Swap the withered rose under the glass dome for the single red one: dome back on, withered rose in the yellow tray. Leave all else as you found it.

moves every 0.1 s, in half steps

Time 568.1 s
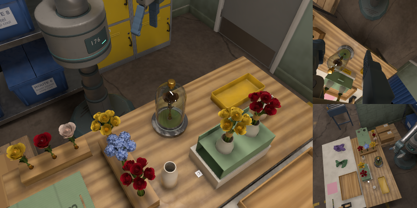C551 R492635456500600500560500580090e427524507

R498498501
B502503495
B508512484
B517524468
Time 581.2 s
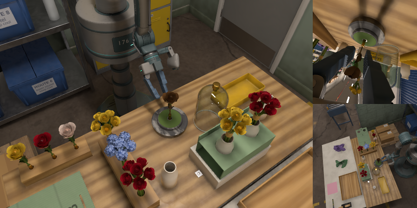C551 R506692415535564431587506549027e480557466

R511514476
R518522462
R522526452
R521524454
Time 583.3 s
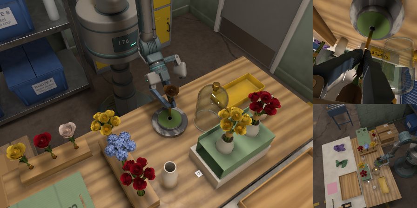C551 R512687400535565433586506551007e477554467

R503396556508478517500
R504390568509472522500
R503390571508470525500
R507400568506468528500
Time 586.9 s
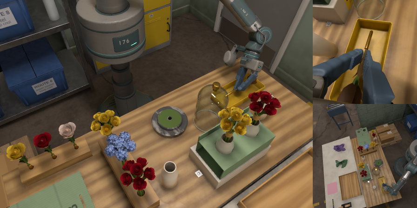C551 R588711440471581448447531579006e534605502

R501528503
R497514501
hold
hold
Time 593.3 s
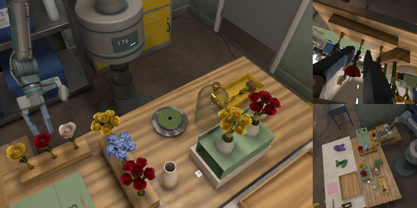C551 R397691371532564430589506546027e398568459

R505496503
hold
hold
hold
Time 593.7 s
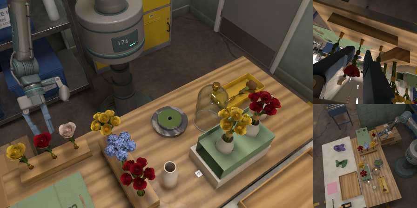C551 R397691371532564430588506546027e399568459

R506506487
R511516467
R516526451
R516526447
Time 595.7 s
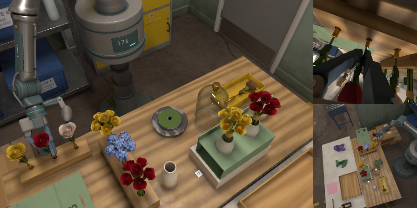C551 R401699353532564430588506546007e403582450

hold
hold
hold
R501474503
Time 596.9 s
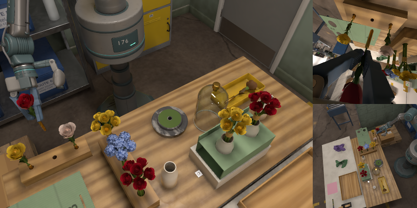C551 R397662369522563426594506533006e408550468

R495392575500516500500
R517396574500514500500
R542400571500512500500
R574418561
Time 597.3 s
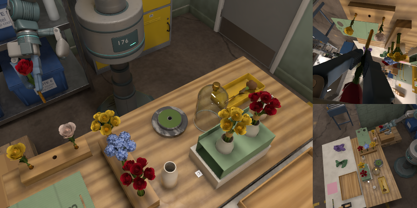C551 R402641383514563424597506523006e417531487

R600436549500500500500
R619460535500494500500
R628474526500488500500
R632484522500486500500
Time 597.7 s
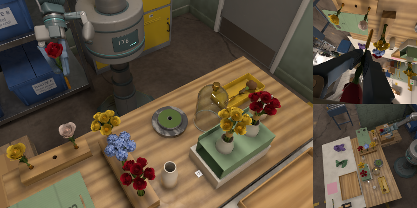C551 R427634390518563424596507528006e429523499

R633486520501486498500
R633492521501486498500
R633498519498484499500
R631514519498486499500
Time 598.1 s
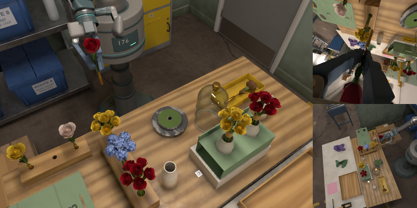C551 R454633393525563426593507537006e438521503

R628528518500486500500
R624546516500486500500
R616562515498488499500
R604578514499490497500
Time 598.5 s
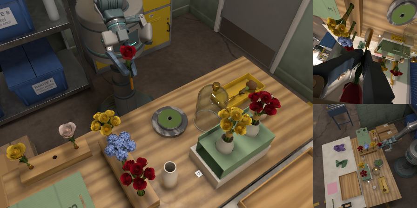C551 R479644396530563428590507544006e448524496

R594590513499492497500
R584598511500494500500
R580604511500494500500
R578604511498494499500
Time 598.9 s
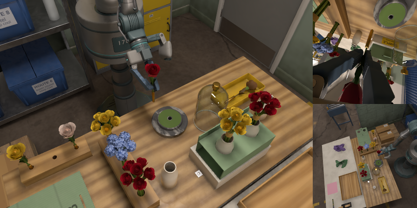C551 R495662397533563430588506547006e461536480

R575602509
R568594508498496499500
R558584509500496500500
R536566507
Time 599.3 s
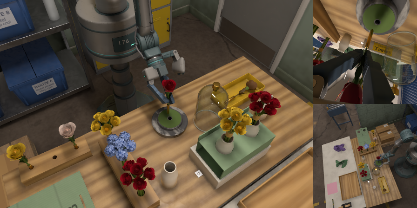C551 R511684399535562430587507550006e475552468

R515546506
R502522504
hold
R499498502
R499498502
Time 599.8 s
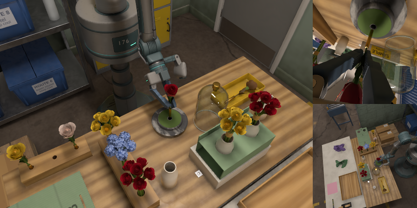C551 R512689399536562430586506550006e479557465

hold
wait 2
R497498501
hold
hold
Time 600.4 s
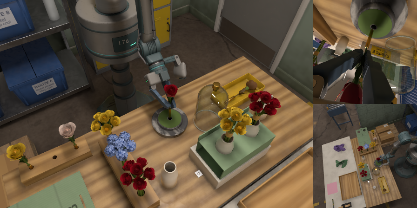C551 R512689399536562430586506550006e478557465

hold
R501510503
R502522504501500503500
R501530503
R502530501
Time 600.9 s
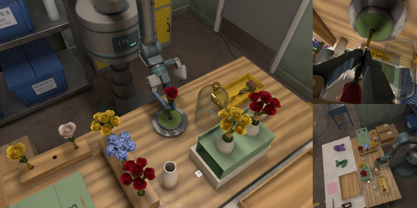C551 R512693399535563431586507550006e480561463

R499530502
R499524502
R498514503
hold
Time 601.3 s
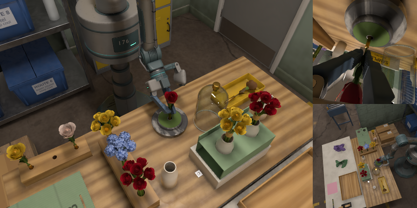C551 R512699399535563431586507550006e481566460

hold
hold
R501498503500500500519
hold
hold
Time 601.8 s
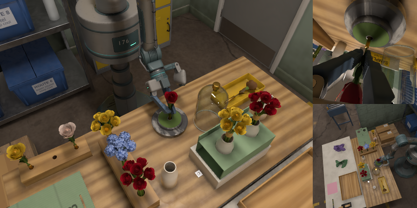C551 R512699399535563431586507550008e481566460

hold
hold
hold
R497496505
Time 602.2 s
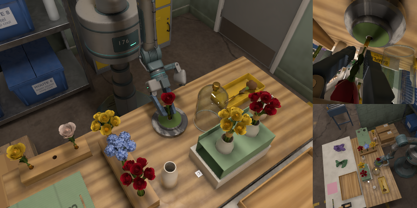C551 R512699399535563431586507550025e481566460

R493492524
R489486548501498498504
R494478569503496499500
R506470579506494502514
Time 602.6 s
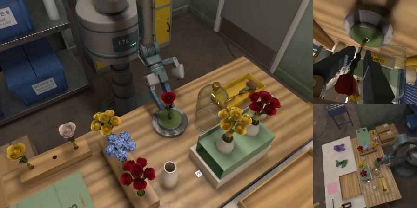C551 R511697407536564432586506551030e482562463

R535464583510488502500
R564462580514482505508
R575460570515482506500
R573458557515484507500
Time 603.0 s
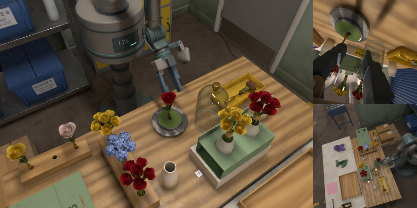C551 R522690423540570441580504560048e486551475

R555450524515490507500
R541442493513496506500
R540428469510498504500
R547416461506498500503
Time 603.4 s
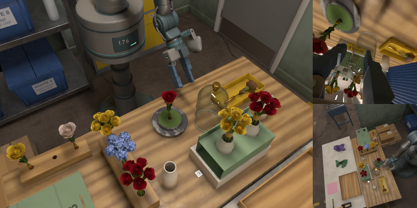C551 R532678424540577450577502564048e484541485

R555408461500498497500
R560406462497498495500
R560408464495496493500
R557414468495496493500
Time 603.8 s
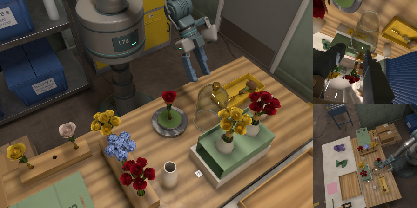C551 R544659416543575450576500565051e480535492

R545432476495498496500
R530452484496500496500
R515474492
hold
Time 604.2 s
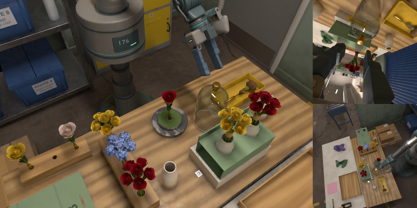C551 R551649412545573448575500566051e479533494

R499496501
hold
hold
hold
R504520493
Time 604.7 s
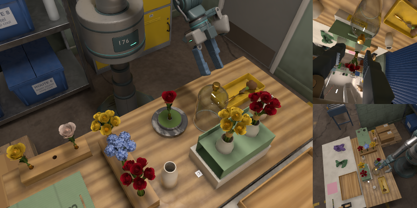C551 R551649412545573448575500566051e479533494

R512542484
R517558475
R517560475
R509550478
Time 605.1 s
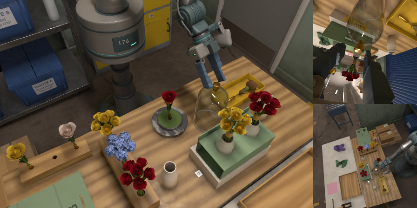C551 R555661406545573448575500566051e485541487

R503536481
R499518489
R498504496500502500500
R499496501
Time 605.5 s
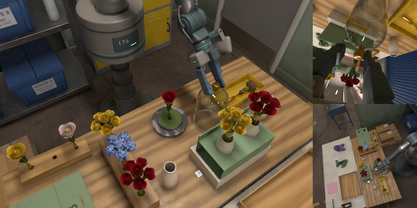C551 R556665404544573448576500565051e488545483

R499496502500500500460
R499498502500500500460
R497498500500500500460
R497498503500500500460
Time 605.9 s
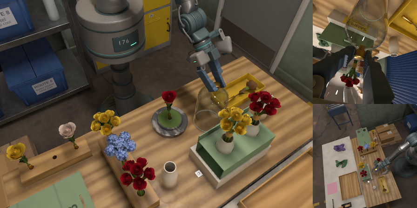C551 R556665404544573448576500565027e488545484

R497496503500500500473
hold
hold
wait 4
R496496502
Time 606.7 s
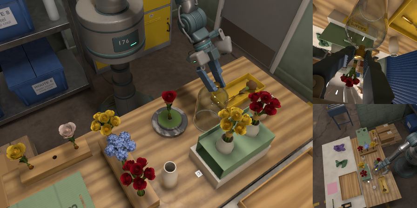C551 R556665404544573448576500565027e488545484

hold
hold
hold
R497470503
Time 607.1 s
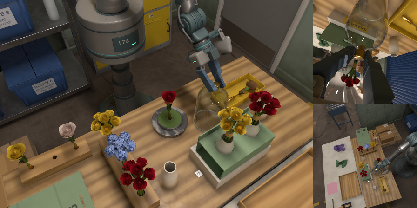C551 R555665404544573448576500565027e488545484

R496442502
R490408499498500499500
R482392500498502499500
R474382499498504499500
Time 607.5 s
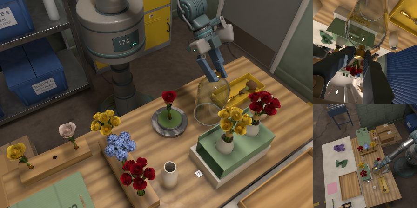C551 R554650404544573448576500565027e481537490

R472382499
R469384497500504500500
R466384497500504500500
R459388497498506499500
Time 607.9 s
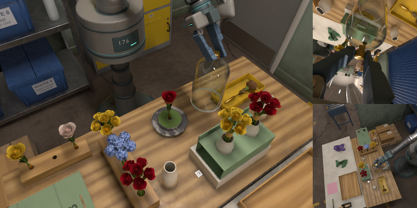C551 R548626404543573447578500563027e471527500

R448396497498508499500
R427422493498510499500
R403452489498514499500
R389480488499516502500
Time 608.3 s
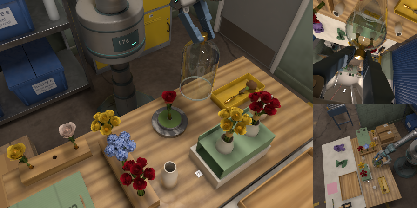C551 R533611403539573444582499557027e460521509

R393494489499518502500
R415504492500516500500
R440506494500510500500
R469504498
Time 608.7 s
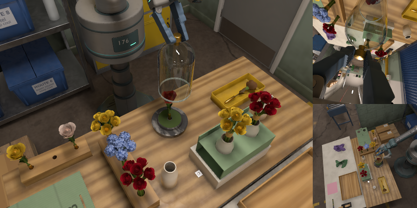C551 R515611401533573440588499548027e454519512

R488498500499502502500
hold
hold
R498520504
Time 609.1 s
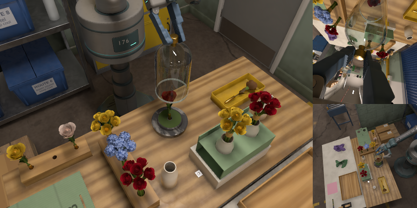C551 R514611400532573440588500547027e454519513

R498548504
R498578504
R498588504
R497598505
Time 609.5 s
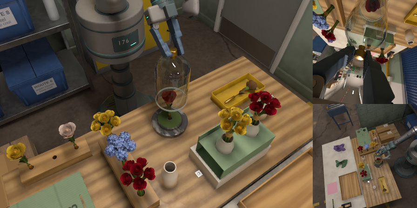C551 R514626400533572439588500548027e458522506

R497598505
R497596505
R497590505
R496574507
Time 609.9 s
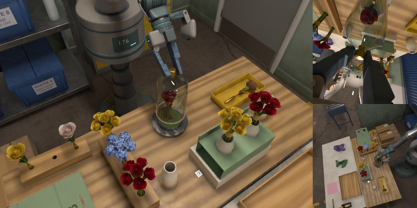C551 R514647400533572439588500547027e464528494

R497550505
R497522505
hold
hold
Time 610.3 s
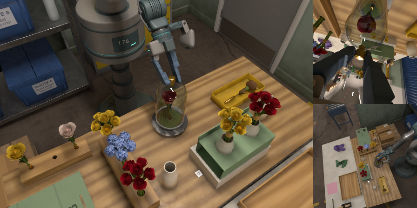C551 R514655401532573440588500547027e467531489

hold
R499506502
R497516501
R497520501
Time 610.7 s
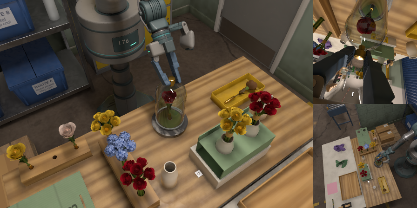C551 R514656401532573440588500548027e467532488

R498516504
R498506504
hold
hold
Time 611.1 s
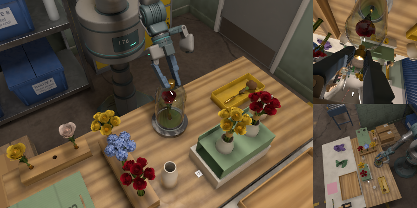C551 R514659401533573439588500547027e468533486

hold
hold
R499498502
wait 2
R499500502500500500521
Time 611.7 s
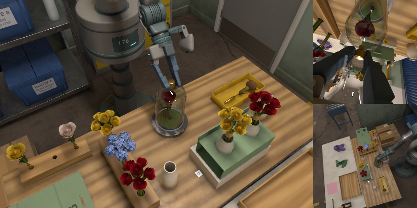C551 R514659401533573440588500547027e468533486

hold
hold
hold
R498490508
